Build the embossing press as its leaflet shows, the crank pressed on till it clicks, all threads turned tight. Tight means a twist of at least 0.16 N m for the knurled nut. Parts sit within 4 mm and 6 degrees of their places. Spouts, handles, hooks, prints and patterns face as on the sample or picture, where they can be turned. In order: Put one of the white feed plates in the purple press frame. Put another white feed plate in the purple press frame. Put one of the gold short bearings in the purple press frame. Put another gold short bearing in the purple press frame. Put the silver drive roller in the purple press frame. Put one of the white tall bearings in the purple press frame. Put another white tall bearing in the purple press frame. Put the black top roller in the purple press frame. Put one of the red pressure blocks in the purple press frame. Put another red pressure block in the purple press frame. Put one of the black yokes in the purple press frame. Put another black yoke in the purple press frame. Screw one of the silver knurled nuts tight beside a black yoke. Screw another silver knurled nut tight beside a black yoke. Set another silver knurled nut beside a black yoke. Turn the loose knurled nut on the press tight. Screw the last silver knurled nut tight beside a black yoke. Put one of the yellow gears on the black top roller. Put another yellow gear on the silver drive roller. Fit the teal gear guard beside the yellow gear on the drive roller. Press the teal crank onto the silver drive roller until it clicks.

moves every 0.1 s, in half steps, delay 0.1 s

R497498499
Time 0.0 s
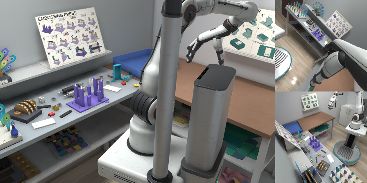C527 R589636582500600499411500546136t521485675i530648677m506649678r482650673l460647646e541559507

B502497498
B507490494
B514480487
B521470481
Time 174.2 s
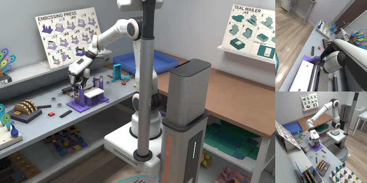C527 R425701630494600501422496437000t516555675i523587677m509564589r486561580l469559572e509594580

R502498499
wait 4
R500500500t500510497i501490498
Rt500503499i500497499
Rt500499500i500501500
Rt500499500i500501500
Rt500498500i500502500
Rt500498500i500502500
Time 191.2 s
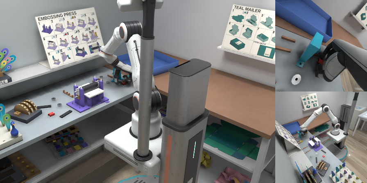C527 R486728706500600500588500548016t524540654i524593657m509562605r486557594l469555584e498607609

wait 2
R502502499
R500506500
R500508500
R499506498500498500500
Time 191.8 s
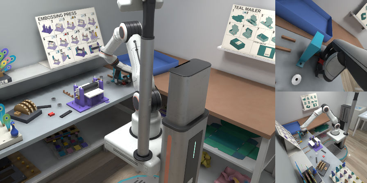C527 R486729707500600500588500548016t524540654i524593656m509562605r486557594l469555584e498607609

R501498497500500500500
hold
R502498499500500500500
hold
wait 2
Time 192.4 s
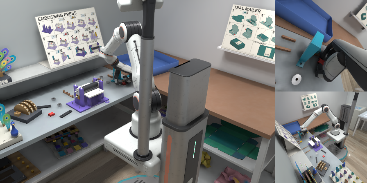C527 R486729707500600500588500548016t524540654i524593656m509562605r486557594l469555584e498607609

R499498498t500504500i500498500
R498498496t500508500i500495500
Rt500506500
Ri500495500
Ri501495500
Rt500501500i501495500
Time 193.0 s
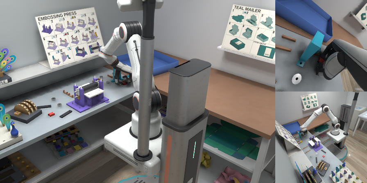C527 R485729706500600500588500548007t524547654i525588657m509562605r486557594l469555584e498607609

Rt500498500i500499500
Rt500501498i500498498m500500498r500500498l501501499
Rt501505497i501495497m500499495r500500496l501501496
R502494499500498500500t501506497i501494497r500500496
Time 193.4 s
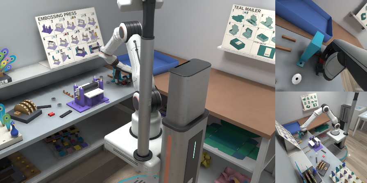C527 R485729706500600500588500548007t524546654i525585657m509562605r486557593l470555584e498607609

R499486498t501507498i501494498m500500495r500500496l501501496
R496468491500498500500m500500495r500500496l501501497
R490450483500496500500i501494498m500500496r500501496l501501497
R481430471500492500500i501493497m500500496r500501496l500501497
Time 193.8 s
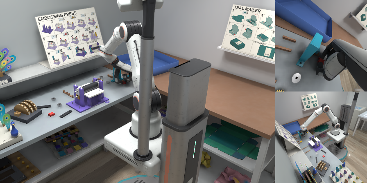C527 R485726706500600500587500549004t525547653i526584656m509562598r486557588l470557579e498606607

R474412461500490500500t501507498m500500496r500501496l500501497
R471406456498488501500m500500496r500501496l500501497
R468406453498488501500m500501496r499501496l500501497
R463414447498488501500
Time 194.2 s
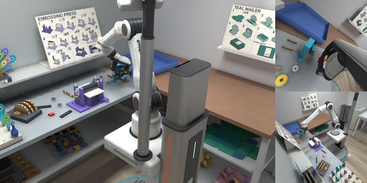C527 R480709699500600500583500555004t525548654i525584656m509561592r486558583l470558575e502599595

R459430438497488499500m500502498r499502498
R449454426497486499500
R443478418498486501500
R438492412498488501500
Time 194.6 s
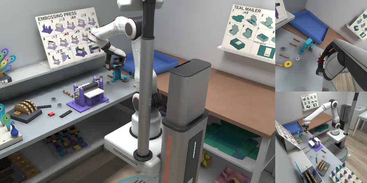C527 R470693686500600500578499563005t525548654i525584656m509564589r485560580l469559573e507595583

R435496409498488501500
R435500411498488501500
R440504415496488502500
R454508433496490502500
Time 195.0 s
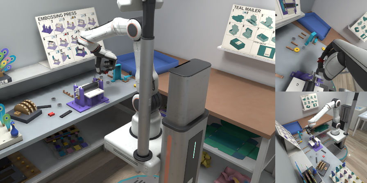C527 R456692667501600501571499570005t525548654i525584656m509564589r485560580l469559573e509593575

R468514453496492502500
R484516474
R496514491
hold
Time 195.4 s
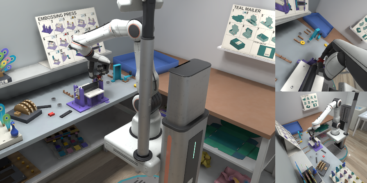C527 R449695656500600501567499574005t525548654i525584656m509564589r485560580l469559573e509593573

hold
hold
hold
hold
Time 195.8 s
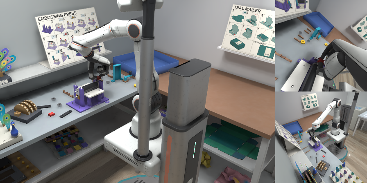C527 R449696656500600500567500574005t525548654i525584656m509564589r485560580l469559573e509593573

R501500502
hold
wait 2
R502500499499502498500
R500504500
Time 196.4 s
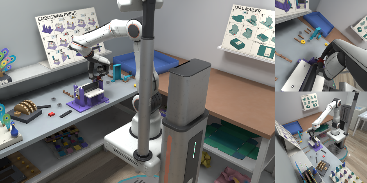C527 R449696656500600500568500574005t525548654i525584656m509564589r485560580l469559573e509593573

R498504501501502497500
R500504500
R502504499
R504508498
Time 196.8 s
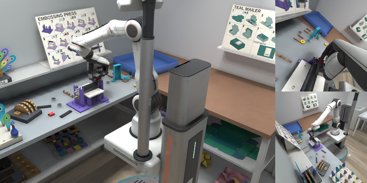C527 R448697656502600500568499573005t525548654i525584656m509564589r485560580l469559573e507594574

R502510499
R502510499
R503508501
R503506501
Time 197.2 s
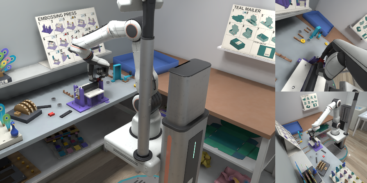C527 R449699656501600500569499573005t525548654i525584656m509564589r485560580l469559573e507594574

hold
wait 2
Rt500503499i500496499
Rt500501500i500499500
Rt500499500i500501500
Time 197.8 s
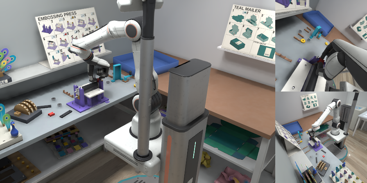C527 R449700656501600500568499573005t525547654i525584656m509564589r485560580l469559573e507594575

Rt500498500i500502500
Rt500498499i500502499
Rt500497499i499503499
Rt500496500i499505500m500499506r500499502l500499502
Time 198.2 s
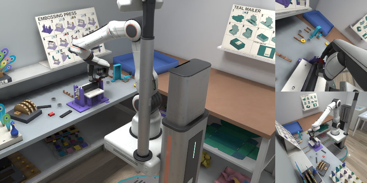C527 R449700656501600500568499573009t524545654i525587657m509564589r485560580l469559573e507594575

Rt500497501m500499508r500497509l501497508
Ri500503500m500500508l500499506
Rm500500508r500499504l500499503
Rm500499507r500500503l500500502
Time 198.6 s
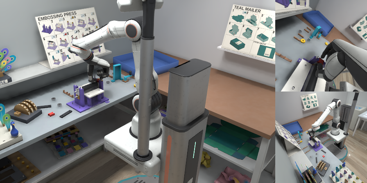C527 R449700656501600500568499573014t524541654i524592656m509563597r486557588l469557579e507594575

Rm500499506r500500503l501500502
R499494498m500500503l501500502
R496488495500498500500r500500503l501500502
R485476487500490500500r500500503l500500502
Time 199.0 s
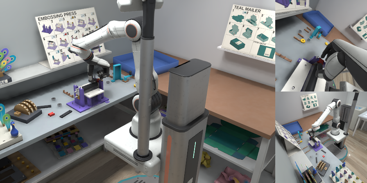C527 R449699656501600500569499573014t524541654i525592656m509562605r486557591l469557581e507594575

R472462473500478500500l500500502
R455450459500466500500t500499500l501499501
R443446447498456501500l501499501
R433452438499450503500
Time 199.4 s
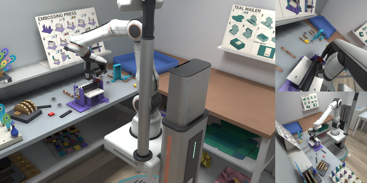C527 R442692651502600500557499582015t524541654i525592656m509562605r486557594l469556584e510593571

R429462435499448503500
R426474433498448501500
R422486430499448503500
R422498430497448503500
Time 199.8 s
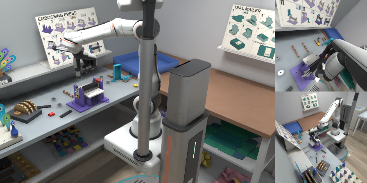C527 R427684637502600501522499598015t524540654i525592656m509562605r486557594l470556584e516592567

R422506430497446503500
R427520436497448503500
R437542443497448503500
R445562450497448503500
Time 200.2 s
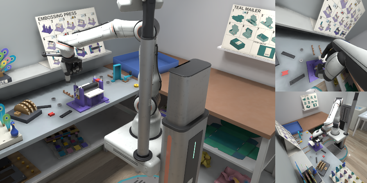C527 R410685622502600501483499599015t524540654i525592656m509562605r486557594l470556584e516592566

R452576456497448503500
R455584459498450505500
R456590461498450505500
R461584463497454503500
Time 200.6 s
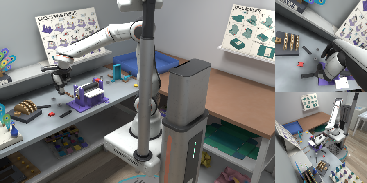C527 R398700612502600501447500585015t524540654i525592656m509562605r486557594l470556584e511593567

R468574468497462503500
R477556478498474505500
R489534490498488505500
R498516496
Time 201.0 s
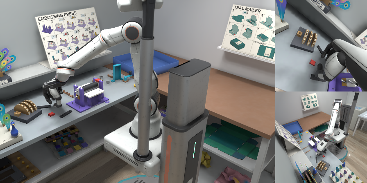C527 R391716605501600500425501567015t524540654i525592656m509562605r486557594l470556584e503594569

R502506499
hold
hold
hold
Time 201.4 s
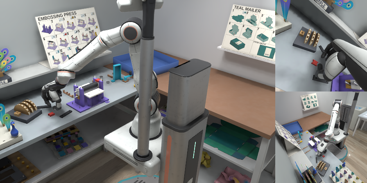C527 R390718604500600500424500565015t524540654i525592656m509562605r486557594l470556584e501594569

hold
R499506498
R498518495
R496530491500498500500
R493536490
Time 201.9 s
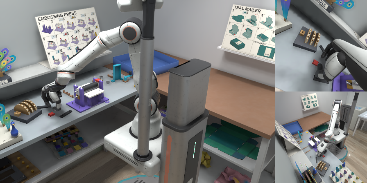C527 R390720604500600500424500565015t524540654i525592656m509562605r486557594l470556584e500595569

R494534492
R498526495500500500500t500503500i500498500
R501514497t500505500i500495500
R501506502
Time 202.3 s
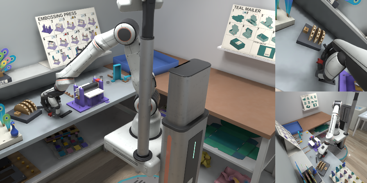C527 R388728602500600500424501565015t524541654i525592656m509562605r486557594l470556584e494596570

R503502501t500503500i500495500
Ri501495500
Rt500502500i501495500
Rt500498500i500499500
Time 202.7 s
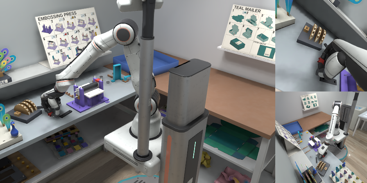C527 R388729602500600500424500565007t524546655i525586657m509562605r486557594l470556584e494596570

Rt500501499i500498499m500500499r500500499l500500499
Rt501505497i501496497m500499495r500500496l501500496
Rt501507497i501494497
R501492502m500500495r500500496l501501496
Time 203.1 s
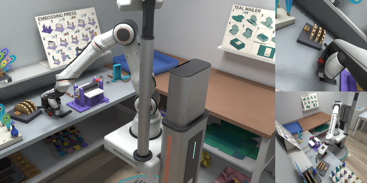C527 R388729602500600500424500565006t525546654i526584656m509562603r486557592l470556583e494596570

R501486502502502499500t501507498i501494498m500500495r500500496l501501496
R506470504503510501500r500501496
R511456506501520502500m500500496r500501496l500501497
R518442510500534500500i501493497m500500496r500501496l500501497
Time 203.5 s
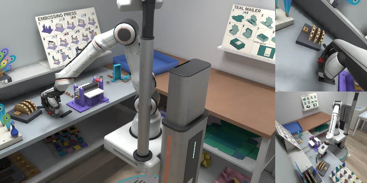C527 R388726602500600501426500567004t525547654i526584656m509561597r486557587l470557577e495596570

R522432514499546498500
R525426517499554498500m500501496r500501496l500501497
R525426517499554498500
R525426517499554498500
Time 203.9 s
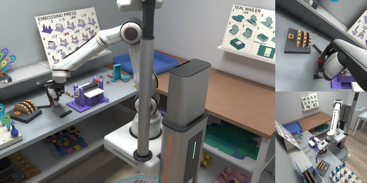C527 R393712605499600500451499587004t525547654i526584656m509562592r486558582l470558574e502594568

R526426519499556498500m500502498r499502499l500501499
R531436521499556498500
R536450526501556497500
R546468534500554496500r500502499
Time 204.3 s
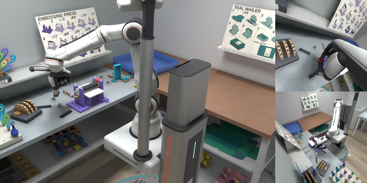C527 R398697609498600500489500599006t525547654i526584656m509564589r486560580l469560572e503594567

R554484542498552496500
R562494549499556498500
R564498550501556497500
R564500550501554497500
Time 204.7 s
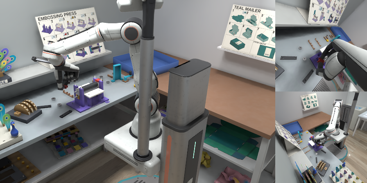C527 R409692618499600500530501595006t525547654i526584656m509564589r486561579l469560572e501594568

R561500547501552497500
R550506539501542497500
R534514526500530496500
R520516515500516496500
